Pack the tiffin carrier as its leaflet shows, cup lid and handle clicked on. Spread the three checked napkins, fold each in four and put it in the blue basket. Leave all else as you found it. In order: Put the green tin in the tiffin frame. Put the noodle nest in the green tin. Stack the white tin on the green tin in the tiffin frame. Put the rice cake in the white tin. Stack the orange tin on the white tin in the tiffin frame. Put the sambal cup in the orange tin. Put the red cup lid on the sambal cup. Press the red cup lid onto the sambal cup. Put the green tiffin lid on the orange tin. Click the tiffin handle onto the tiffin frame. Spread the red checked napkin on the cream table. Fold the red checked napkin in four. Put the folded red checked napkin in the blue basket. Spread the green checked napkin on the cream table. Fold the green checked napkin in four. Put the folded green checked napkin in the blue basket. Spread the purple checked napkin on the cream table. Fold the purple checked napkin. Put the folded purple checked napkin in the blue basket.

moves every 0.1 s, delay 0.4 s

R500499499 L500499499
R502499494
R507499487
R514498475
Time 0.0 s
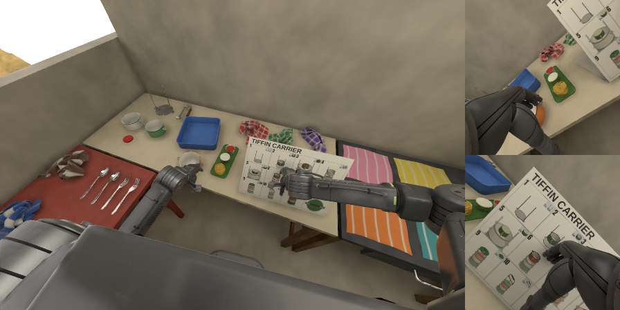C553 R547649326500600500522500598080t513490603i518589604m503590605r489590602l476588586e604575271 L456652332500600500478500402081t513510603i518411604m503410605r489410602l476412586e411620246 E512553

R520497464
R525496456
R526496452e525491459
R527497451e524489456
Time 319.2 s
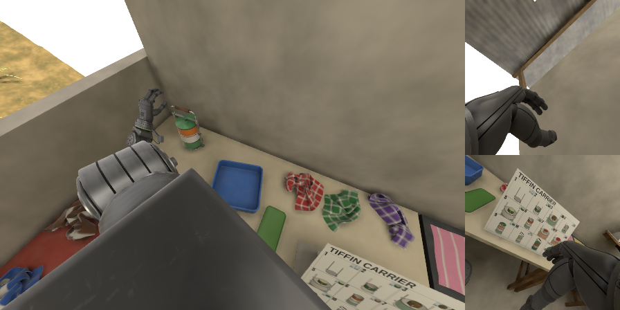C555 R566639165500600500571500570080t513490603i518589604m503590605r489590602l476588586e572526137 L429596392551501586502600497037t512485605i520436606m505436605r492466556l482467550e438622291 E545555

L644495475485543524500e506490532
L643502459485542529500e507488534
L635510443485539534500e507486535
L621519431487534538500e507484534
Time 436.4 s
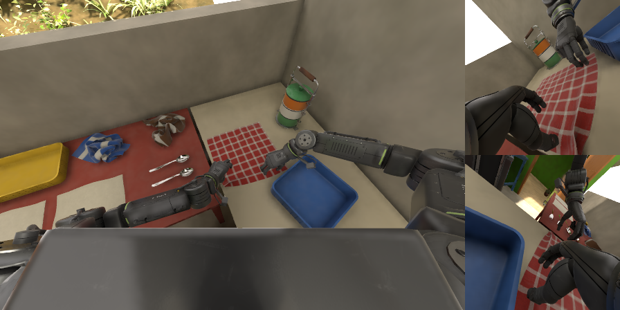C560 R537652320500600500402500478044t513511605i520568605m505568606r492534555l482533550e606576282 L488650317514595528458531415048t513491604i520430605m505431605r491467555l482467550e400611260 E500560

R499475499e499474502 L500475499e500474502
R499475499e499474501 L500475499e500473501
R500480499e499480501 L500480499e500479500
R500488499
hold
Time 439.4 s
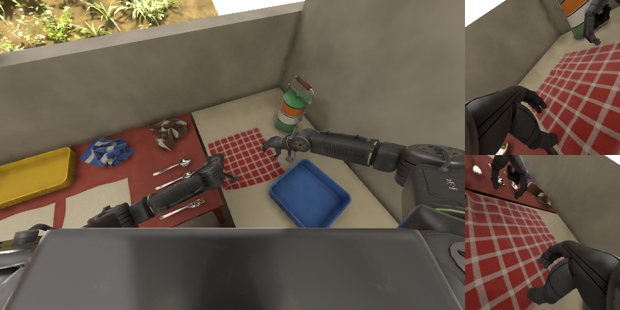C560 R540660349499600500426499567044t513511605i520568605m505568606r492534555l482533550e600578286 L482660330503599511503510401044t513489604i520433605m505432605r491466556l482467550e415617264 E500560

R502504519500520500500 L495505509496490500500e515505503
R502504516501517500500 L496504508497491500500e519508497
R501502513501514500500 L497503505497493500500e520509491
R501501507 L498502502e516507491
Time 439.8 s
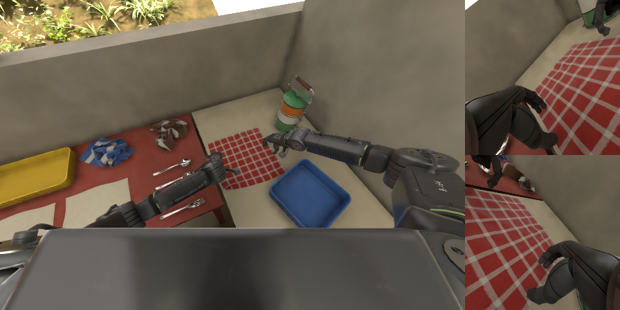C560 R541662355499600500443499582044t512511605i520568605m505568606r492534555l482533550e597584286 L480662333501600506515506401044t513489604i520433605m505432605r491466556l482467550e419618265 E500560

hold
hold
L499500499
hold
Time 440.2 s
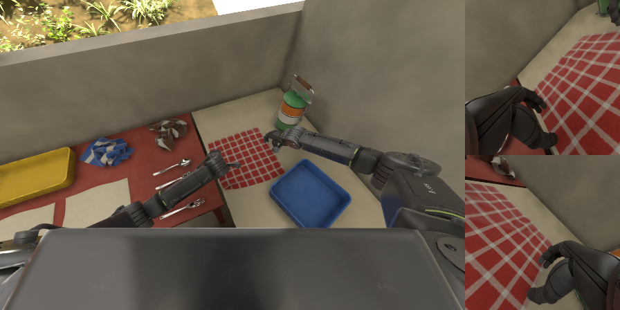C560 R542663361499600501460499592044t512511605i520568605m505568606r492534555l482533550e594587286 L479663335501600501524501403044t513489604i520433605m505432605r491466556l482467550e425620263 E500560

hold
R499501499 L499502499
R499504499 L499504499
R499508499 L498508499500500501500
R499510498 L498510499
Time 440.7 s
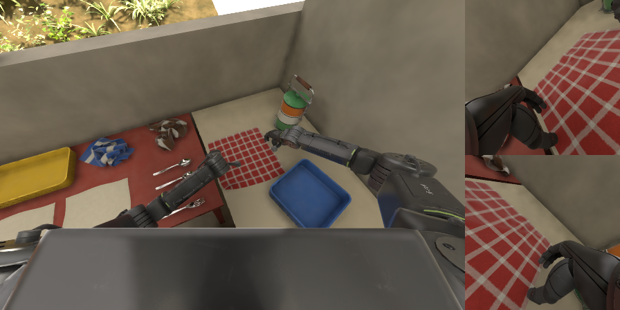C560 R542664361499600501461499592044t512511605i520568605m505568606r492534555l482533550e594588287 L479663335500600501525501403044t513489604i520433605m505432605r491466556l482467550e426621263 E500560

R499511498 L498512499
R499512498 L498512499
R499510499 L498510499
R499508499500500499500 L498508499
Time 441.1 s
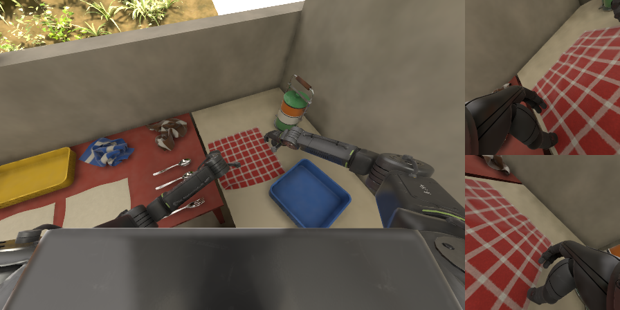C560 R542666361499600501461499592044t512511605i520568605m505568606r492534555l482533550e593589287 L478666335500600501525501403044t513489604i520433605m505432605r491466556l482467550e426621262 E500560

L499505499
R500502499
R500500499
hold
